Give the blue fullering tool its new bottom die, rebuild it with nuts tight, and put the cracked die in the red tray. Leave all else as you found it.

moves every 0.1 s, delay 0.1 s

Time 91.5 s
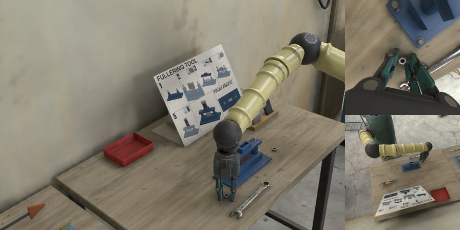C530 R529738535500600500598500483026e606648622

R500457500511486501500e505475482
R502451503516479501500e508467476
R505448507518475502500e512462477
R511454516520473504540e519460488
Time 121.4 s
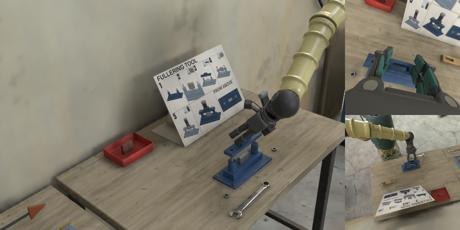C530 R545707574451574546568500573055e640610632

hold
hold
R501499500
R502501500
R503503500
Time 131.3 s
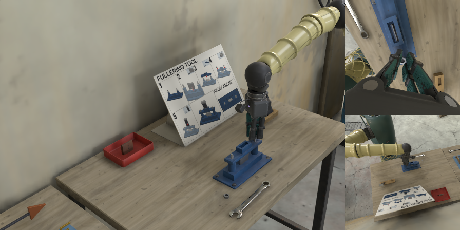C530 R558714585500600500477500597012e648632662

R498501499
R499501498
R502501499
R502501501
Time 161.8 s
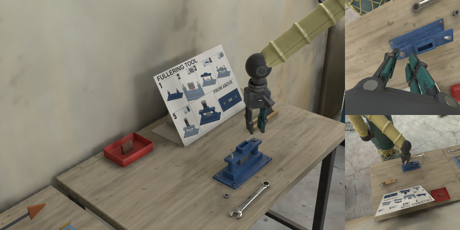C530 R559706585500600500401500484027e659583592

R479502464500474500500e480512504
R475503456500467500500e473515503
R473503452500463500500e470518503
R473503451500462500500e468521501
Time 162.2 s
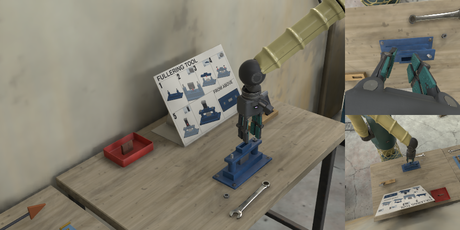C530 R549707569500600500418500443037e648589594

R473503451499463500500e467523499
R473504451499463500500e466525498
R473508452499461500500e464528497
R475515456499458501500e464531498
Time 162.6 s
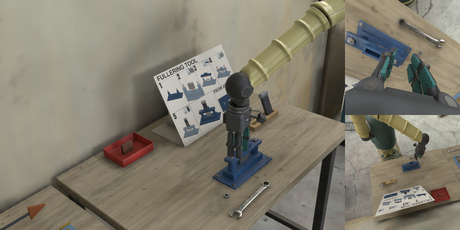C530 R537708548501600500461501408037e633600593

R481528466499458501500e466533503
R489538478500460501500e469534508
R495536490500469501500
R499528497499479500500
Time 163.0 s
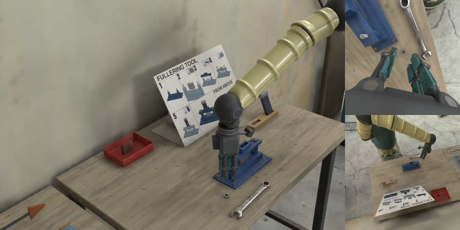C530 R529719536501600501515501401037e622611594

R501514500499489500500
hold
hold
hold
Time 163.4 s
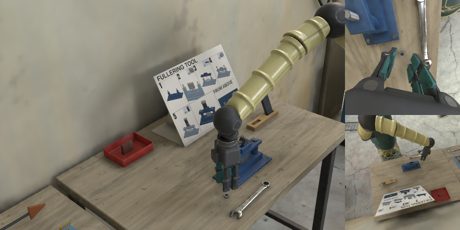C530 R529726535501600500535500406037e618617597

R500509500500499500490
R500517500500497500500
R500522499500496500500
R500521499500497500500
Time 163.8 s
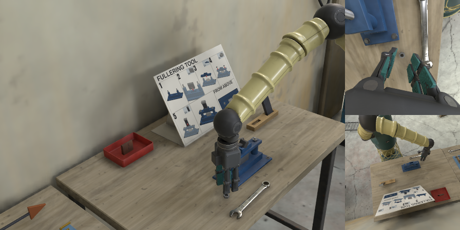C530 R529730535501600500536500407037e617618597

R501518500500498501500
R501514501
R500509500500500500500
hold
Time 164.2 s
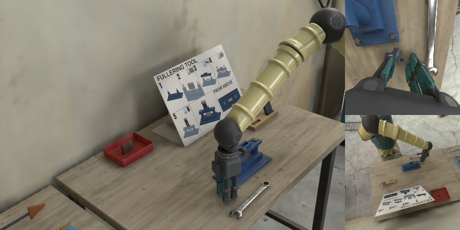C530 R529738535500600500540500408027e614621596

R500501500
R501500500500500500479
hold
hold
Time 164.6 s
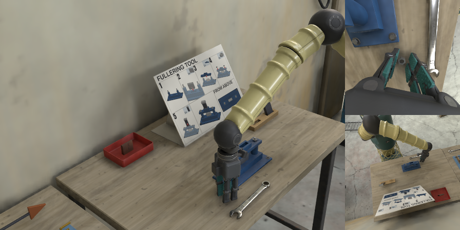C530 R529739535500600500539500408014e614622596

hold
hold
hold
R500490500500496500500e502499506
R500480500500489500500e504498511
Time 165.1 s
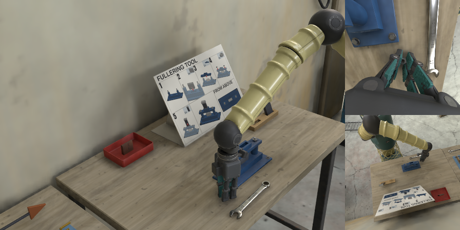C530 R529739535501600500540500408012e614621597

R500475501500476500500e504500516
R500474500500464500500e501505521
R499473500500458500500e500507523
R500472500500456500500e500508521
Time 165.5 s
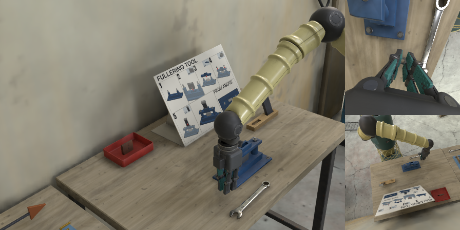C530 R529729535500600500568500426012e615622602

R500472499500456500500e500509519
R500473500500456500500e499509518
R500474501500456500500e499509517
R501476503500456500500e499510517
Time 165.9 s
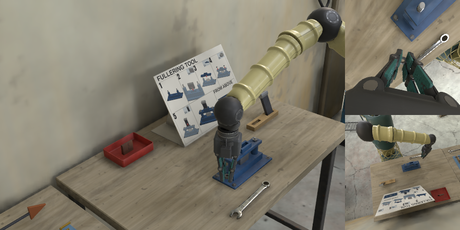C530 R529717535500600500599500484012e616625611

R502481508500456500500e500512519
R503488514500455500500e500514523
R504495521500455499500e501517528
R506499525500456499500e503517530
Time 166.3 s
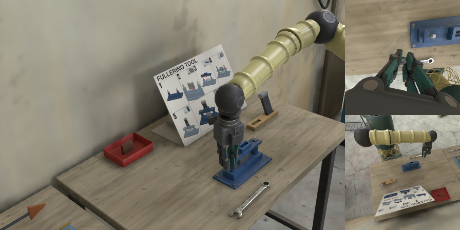C530 R530709539500600500583500556012e616632623

R507501526500455500500e504518531
R506501526500455500500e505518530
R506502527500456500500e506518528
R506503526500458500500e506518527
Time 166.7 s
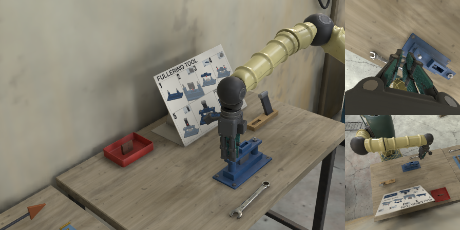C530 R533709551500600500531500595012e619640637

R505502522501464500500e505516522
R504502516501472500500
R502507510500482500500
R501510504500492499500
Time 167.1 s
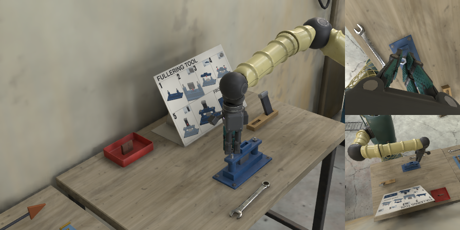C530 R535710560500600500482500598012e621645644

R501507501
hold
hold
R500500500
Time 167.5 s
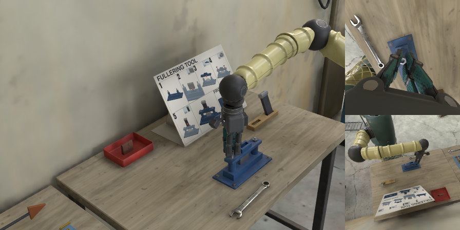C530 R536713560501600500478500598012e620646644

hold
hold
hold
R499501501
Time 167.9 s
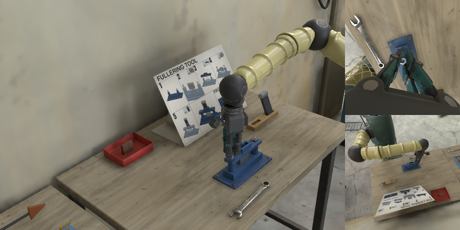C530 R536713560501600500479500598012e620646644

R497503501
R499503500
R502501498
R502500500
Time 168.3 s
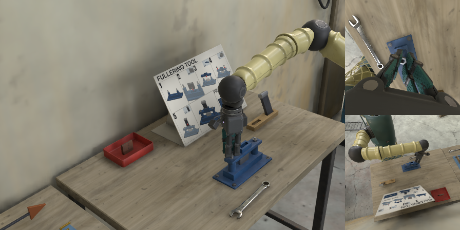C530 R535714560501600500479500598012e620646644

R500500502
R499501501
R499501498
R500501498
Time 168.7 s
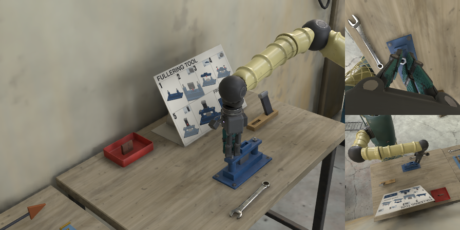C530 R535714560501600500479500598012e620646644

R502501500
R501501502
R498501501
R498502499
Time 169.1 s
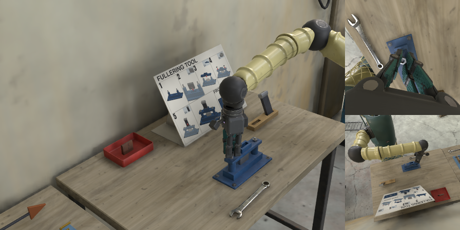C530 R535715561501600500479500598012e620647644

R499504499
R501506499
R501507499
R500500500
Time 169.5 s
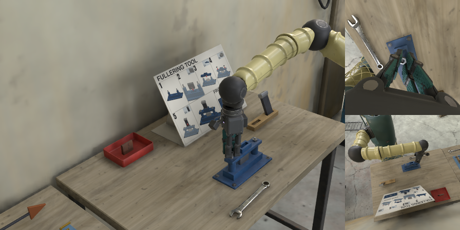C530 R535715561500600500479500598012e620646644

hold
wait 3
R500500499
hold
R501497499
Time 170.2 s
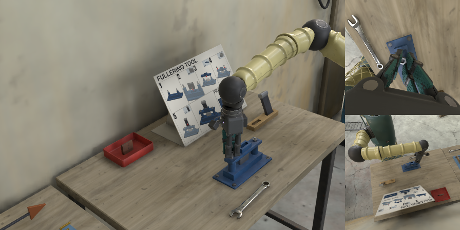C530 R535715561501600500479500598012e620646644

R501494499
R501493499
hold
hold
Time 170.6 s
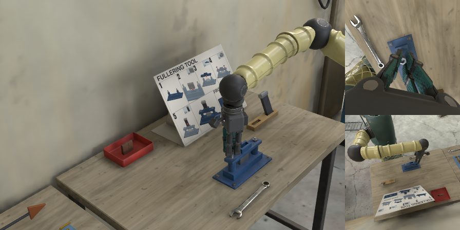C530 R535712560500600500479500598012e621645644

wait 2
R500500500
R499501500
R498503500
R500504500
R503502500
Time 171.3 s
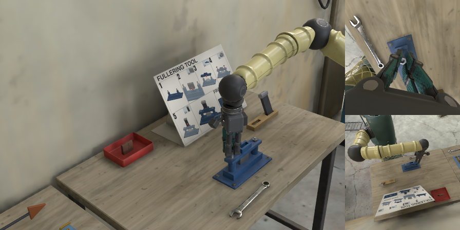C530 R535713560501600500479500598012e620645644

R502500501
R499500501
R497501500
R499501498
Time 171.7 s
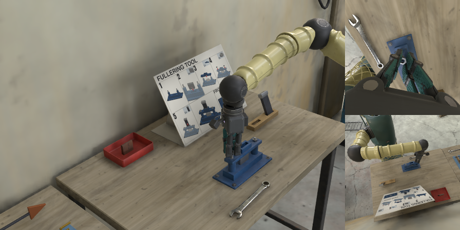C530 R535714561501600500479500598012e620646644

R502501497
R502501500500499501500
R501501503
R499500501500500500500
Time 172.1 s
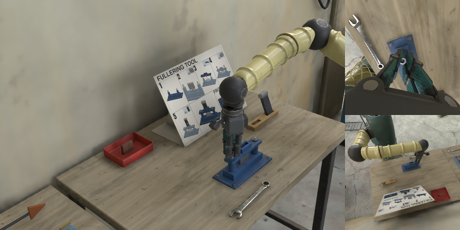C530 R535715560500600500478500597012e621645645

R497501498
R499503498
R501504500
R502506500
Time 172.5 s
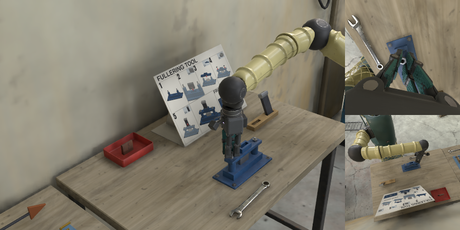C530 R535715560500600500478500598012e620645644

R501507500e498507503
R500500500500500500500e500500500
hold
hold
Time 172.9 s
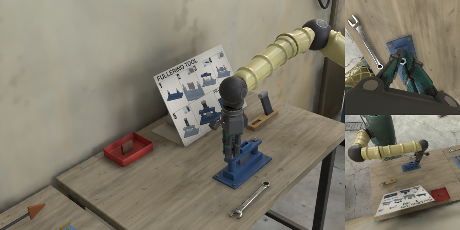C530 R535714560500600500478500598012e621645644

hold
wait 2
R502496500
R503493501500500499500
R502494500
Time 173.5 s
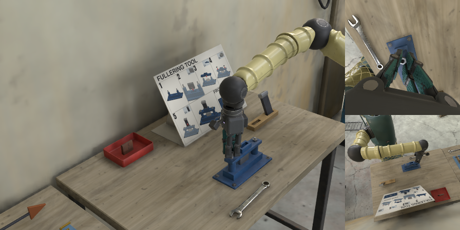C530 R535714560500600500478500598012e621644644

hold
hold
hold
hold
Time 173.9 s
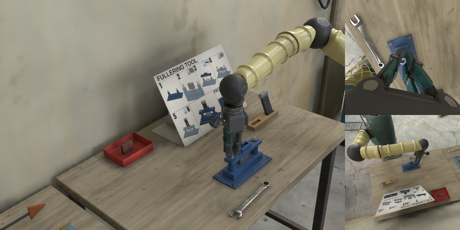C530 R536713560501600500478500598012e621644644

R500500499
R499502498
R499503498
R500502500
R502501503
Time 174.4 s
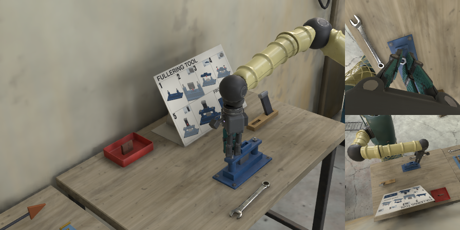C530 R535714560501600500478500598012e621645644

R501500503
R497500500
R496501498
R500501498
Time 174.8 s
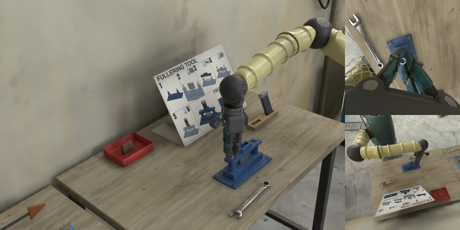C530 R535714561501600500478500598012e621645644

R504501498
R504500500
R500501502
R497501504
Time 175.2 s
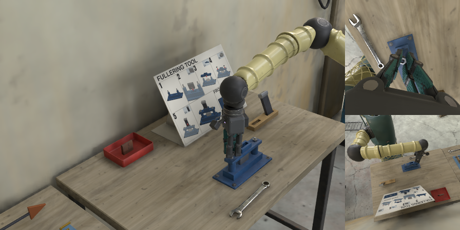C530 R536714560500600500478500598012e621644644

R498501501
R499500496
R500501495
R501502499
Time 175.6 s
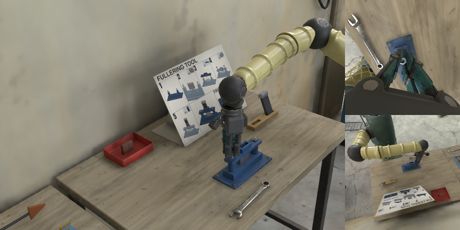C530 R535714560501600500478500598012e621645644

R501504502
R501506502
R501507501
hold
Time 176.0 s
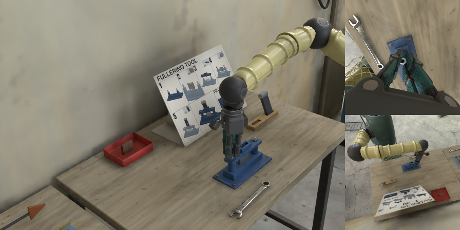C530 R535715560500600500478500598012e621644644

R500500501500500500500
hold
hold
hold
hold
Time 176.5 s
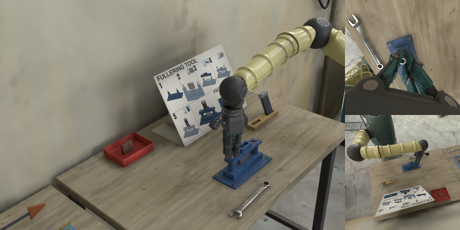C530 R535715561500600500478500598012e621644644

hold
R500497500
R499494500
R499495500
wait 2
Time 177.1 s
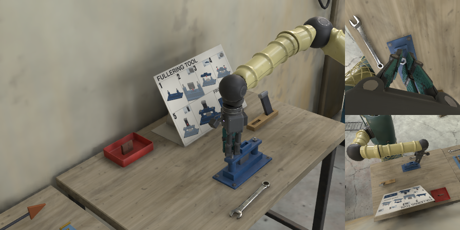C530 R535713561500600500478500598012e621643643

hold
R502500498
R503501497
R502502499
R500501503
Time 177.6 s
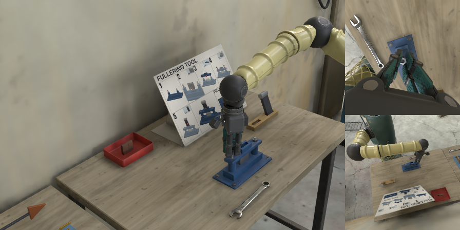C530 R536713560500600500478500598012e621643643

R498501505
R498500502
R498500498
R498500495
